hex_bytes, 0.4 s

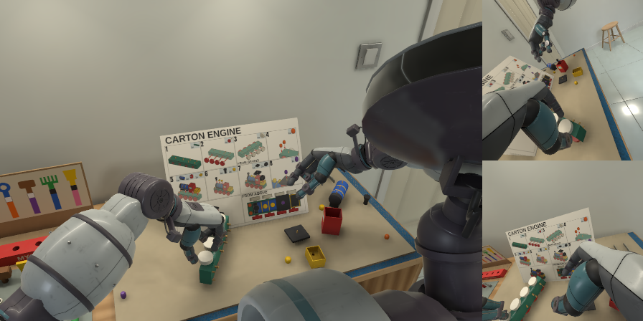R 158 615 789, -70 66 -28, -18 22 96, 34, tips 22 20 154, 21 95 155, 9 55 92. L -77 705 644, 0 100 1, -77 0 -64, 23, tips 21 -28 153, 22 -88 155, 8 -54 94. Base. Camera 822, 1 56 83, 100 -2 0

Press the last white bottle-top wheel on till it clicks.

800800800800800800B728008008008008008008008008007C67D483E8857CD800CB78008008008008008008037F57EC800800800
